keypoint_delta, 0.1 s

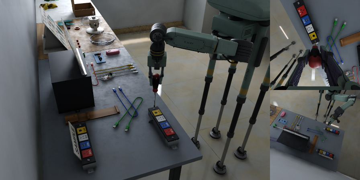R 98 645 999, 1 100 5, -100 0 8, 31. Base. Camera 1632, 0 57 82, 100 0 0

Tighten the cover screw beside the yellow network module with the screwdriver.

R507499501481500521507500479 B500500500
